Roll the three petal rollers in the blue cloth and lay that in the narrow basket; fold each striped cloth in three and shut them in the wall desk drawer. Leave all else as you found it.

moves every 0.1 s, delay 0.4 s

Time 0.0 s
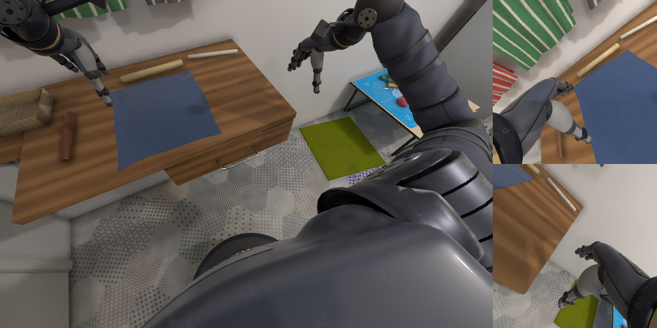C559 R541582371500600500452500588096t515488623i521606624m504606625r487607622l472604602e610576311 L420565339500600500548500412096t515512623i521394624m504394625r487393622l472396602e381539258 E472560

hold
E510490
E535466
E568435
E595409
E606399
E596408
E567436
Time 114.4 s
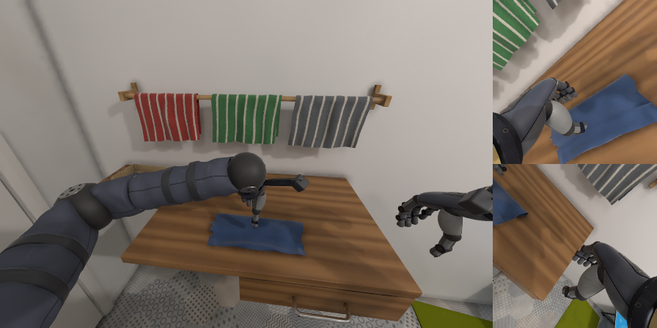C527 R594580319500600500491500600060t515509624i521584625m504584626r488585621l472587609e639557231 L508591347500600500486500401057t515490624i521417625m504418625r487416621l473414610e425559317 E505528

Re500497499 L500510500e499506500
L500510499e500504500
L500510499
L500506500
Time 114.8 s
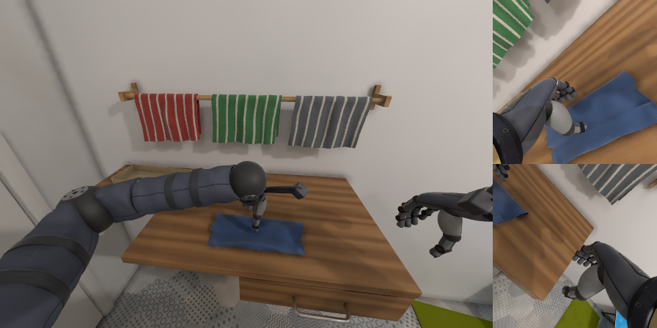C528 R594581319500600500491500600060t515509624i521584625m504584626r488585621l472587609e639557231 L508597347500600500486500401057t515490624i521417625m504418625r487416621l473414610e424563316 E505528

L500504500
L500503499
hold
L500500500
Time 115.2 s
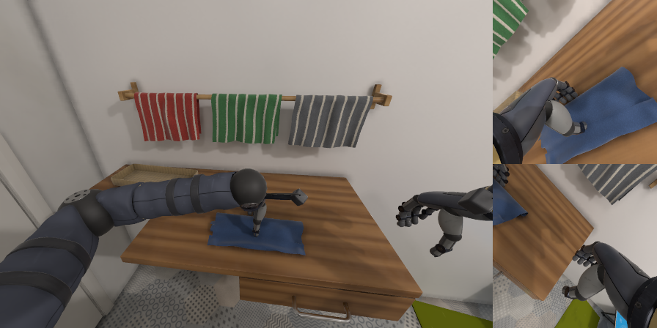C528 R594579319500600500491500600060t515509624i521584625m504584626r488585621l472587609e639557231 L508600347500600500486500401057t515490624i521417625m504418625r487416621l473414610e424563316 E505528

hold
hold
hold
hold
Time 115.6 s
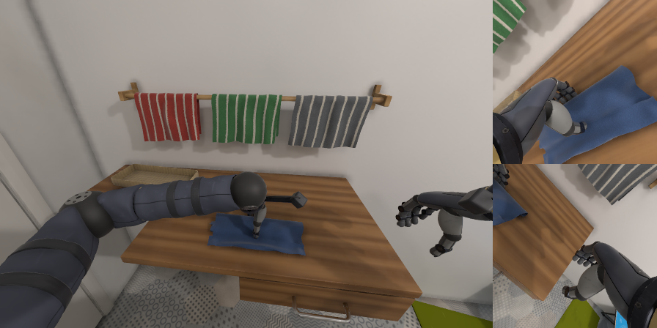C527 R594580319500600500491500600060t515509624i521584625m504584626r488585621l472587609e639557231 L508600347500600500486500401057t515490624i521417625m504418625r487416621l473414610e424563316 E505528

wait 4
Lt500499500i500501500r500501500l500499500
Lt500495500i500505500m500505500r500505500l500504500
Ll500504500
Lt500495500i500505500m500505500r500505500
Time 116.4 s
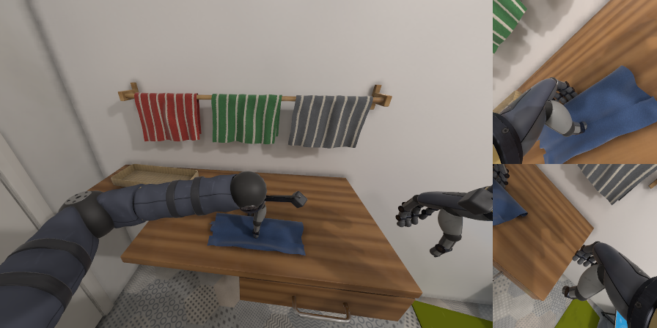C527 R594580319500600500491500600060t515509624i521584625m504584626r488585621l472587609e639557231 L508600347500600500486500401057t515490624i521417625m504418625r487416621l473414610e424563316 E505528

Li500505500m500505500r500505500l500503500
Lt501500500i500505500r500505500
Lt500499500i500505500m500505500r500505500l500503500
Lt500499500i500506500m500505500r500505500l500503500
Lt500499500i500506500m500505500r500505500
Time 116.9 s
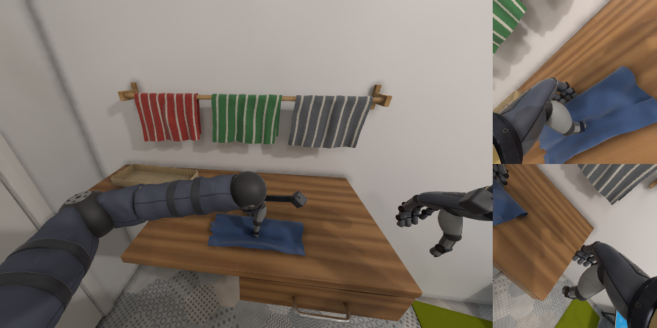C527 R594580319500600500491500600060t515509624i521584625m504584626r488585621l472587609e639557231 L508600347500600500486500401052t515488625i521421626m504421625r487422621l473418610e424563316 E505528

Li500507500m500506500r500505500l500503500
Lt500499500i500507500m500506500r500505500l500503500
Li500508499m500506499r500506500l500503500
Lt500498500i500509499m500507499r501506500l500503500
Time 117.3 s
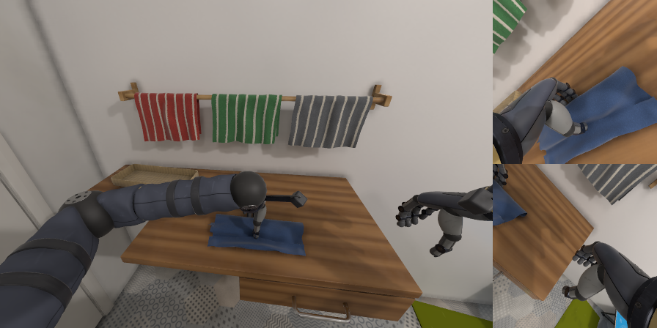C527 R594580319500600500491500600060t515509624i521584625m504584626r488585621l472587609e639557231 L508600347500600500486500401052t515492625i521425626m504425626r487426622l473422610e424563316 E505528

Li500509499m500506499r501506500l500504500
Lt500496500m500506499r500507499
Lt500496500i500503499m500506499r500507499l500504500
Lt499496500m500506499r500507499l500505500
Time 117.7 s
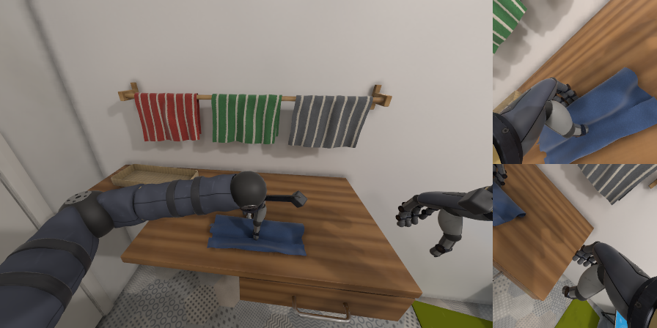C527 R594580319500600500491500600060t515509624i521584625m504584626r488585621l472587609e639557231 L508600347500600500486500401051t515497624i521431626m504431626r487432622l473426610e424563316 E505528

Lt499496500m500506499r500502499l500505500
Lt499492500i500504499m500502499r501503499l500507500
Lt499485500i500508498m500503498r501503499
Lt500478499i499511497m500505497
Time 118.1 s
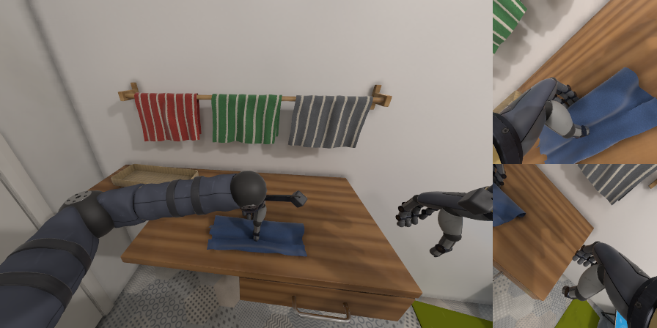C527 R594580319500600500491500600060t515509624i521584625m504584626r488585621l472587609e639557231 L508600347500600500486500401051t516500624i521433626m504434626r487436622l472432610e424563316 E505528

Lt500477500m500506498
L500502500i499511497r500503499
Lt500479499i500512497m500506498l500502500
L499505499t500480499i500511497
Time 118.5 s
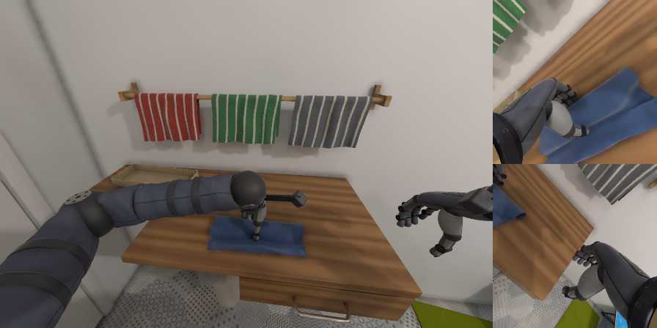C527 R594580319500600500491500600060t515509624i521584625m504584626r488585621l472587609e639557232 L508600347500600500486500401050t516499624i521433626m504434626r488436622l472438610e424563316 E505528

hold
L499505499t500479499i500512497m501507498
Lt500478499
L499505498
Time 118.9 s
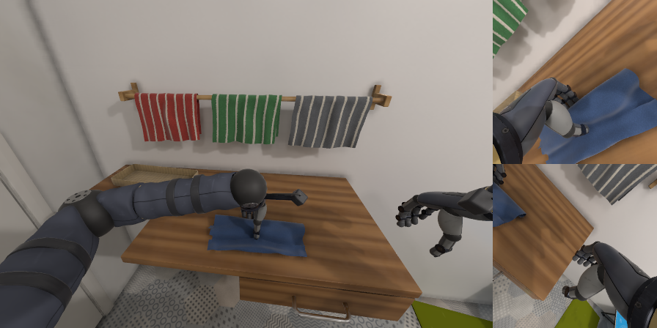C527 R594580319500600500491500600060t515509624i521584625m504584626r488585621l472587609e639557232 L508599347500600500486500401047t516496624i521434625m504435625r487438622l472440610e424563317 E505528

hold
hold
hold
hold
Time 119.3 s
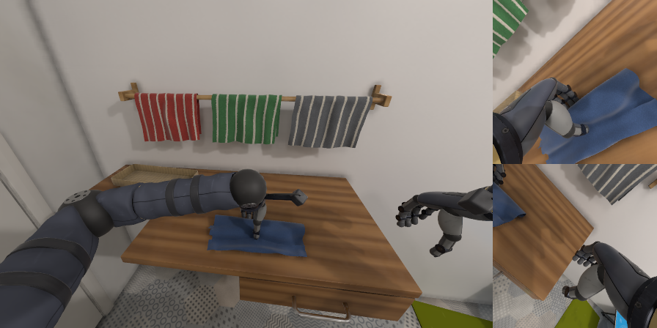C527 R594580319500600500491500600060t515509624i521584625m504584626r488585621l472587609e639557232 L508599346500600500486500401046t516496624i521435626m504435625r487438622l472440610e424563316 E505528

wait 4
Lm500507498
Lt500481499i499506498m500502499r500497500l499495501
L499504499t499487500i500494500m500492500r500489500l500487501
Lt499492500i500485500m500486500r500483500l500480500
Lt499495500i500485499m500485499r500488500l500483499
Lt499497500i500489499m500488499r500490500l501487498
Li500496500m500495500
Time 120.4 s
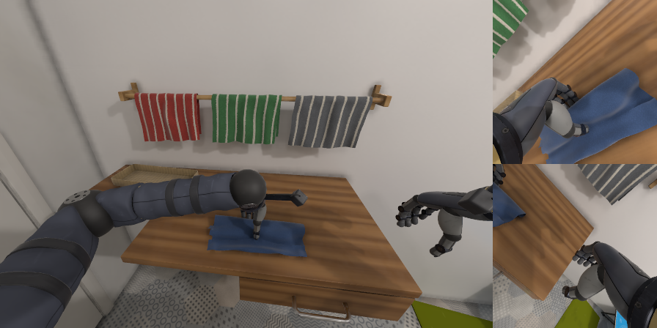C527 R594580319500600500491500600060t515509624i521584625m504584626r488585621l472587609e639557232 L508599346500600500486500401048t516494624i521431626m504431626r487433622l472434611e424563317 E505528

L500500500m500500501
Li500501500m500502500l500499500
L500499500i500501500
hold
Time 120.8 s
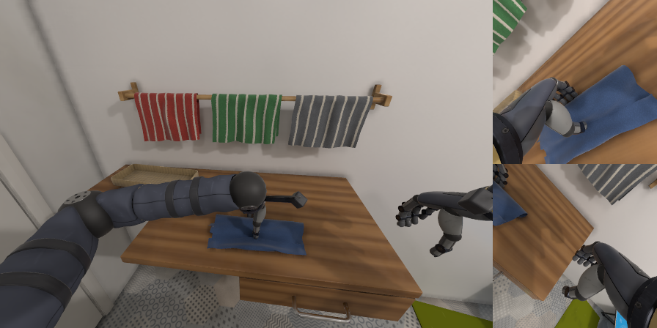C527 R594580319500600500491500600060t515509624i521584625m504584626r488585621l472587609e639557231 L508600346500600500486500401058t515490624i521416625m504416625r487419622l472416609e424563316 E505528

L500498500t500499500
L500498500
L500498500
Lt500501500
hold
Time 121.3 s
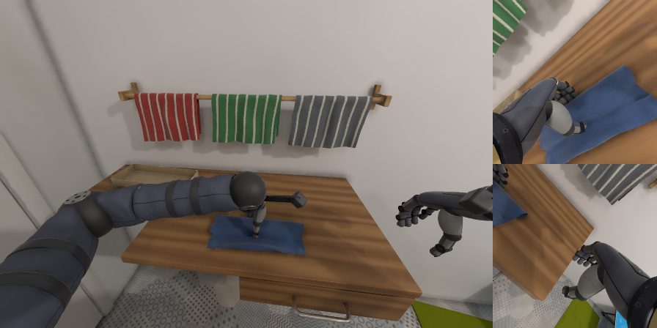C527 R594580319500600500491500600060t515509624i521584625m504584626r488585621l472587609e639557231 L508600346500600500486500401057t515489624i521417625m504418625r487417622l473414609e424563316 E505528

hold
L500501500
L500503500
L500504500
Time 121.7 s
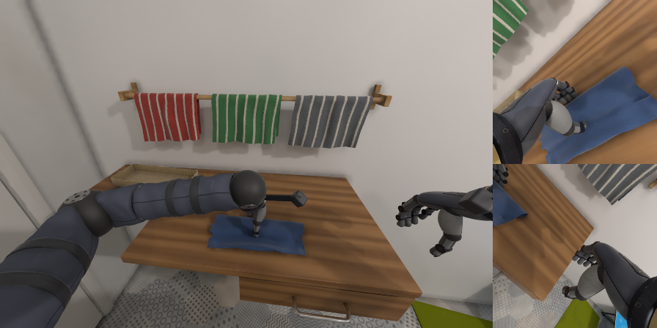C527 R594580319500600500491500600060t515509624i521584625m504584626r488585621l472587609e639557231 L508599346500600500486500401057t515489624i521417625m504418625r487417622l473414609e424563316 E505528

L500504500
L500504500
L500504500
Lt501499500
hold
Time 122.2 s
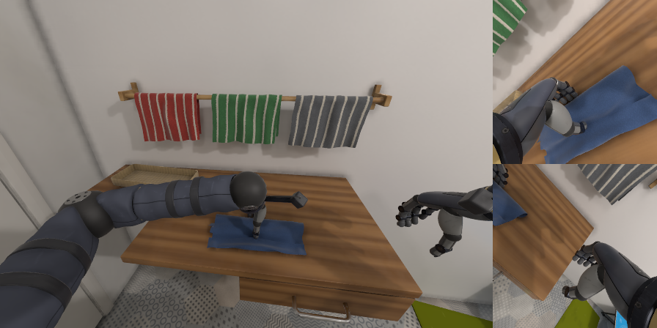C527 R594580319500600500491500600060t515509624i521584625m504584626r488585621l472587609e639557231 L508600346500600500486500401057t515490624i521417625m504418625r487417622l473414609e424564316 E505528

hold
hold
hold
Lt501496500i500503500m500503500r500503500l500504500
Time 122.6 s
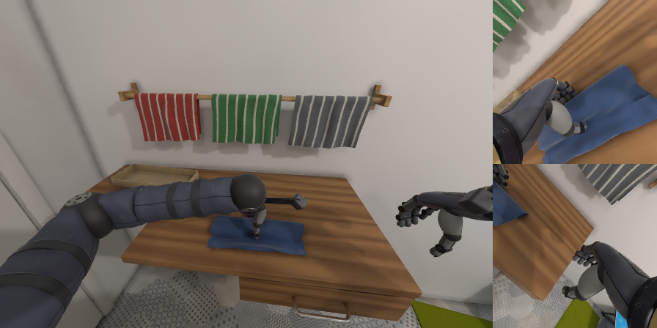C527 R594580319500600500491500600060t515509624i521584625m504584626r488585621l472587609e639557232 L508601346500600500486500401057t515490624i521417625m504418625r487417622l473414609e424564316 E505528

Lt500495500i500505500m500505500r500505500l500506500
Lt500495500i500505500r500505500l500505500
Lt500495500i500505500m500505500r500505500l500505500
Li500505500m500505500r500505500l500506500
Lt500499500i500505500m500505500r500505500l500505500
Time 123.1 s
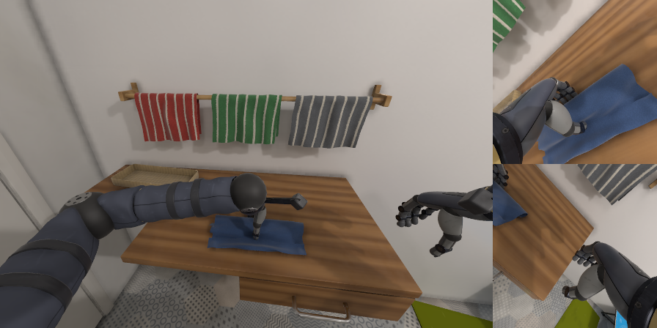C527 R594580319500600500491500600060t515509624i521584625m504584626r488585621l472587609e639557232 L508601346500600500486500401053t515489624i521420625m504420625r487420622l473418609e424564316 E505528

Li500506500m500505500r500506500l500505500
Lt500498500m500506500r500506499l500505500
Lt500498500i500506499r500506499l500505500
Li500507499m500506499r500506499l500505500
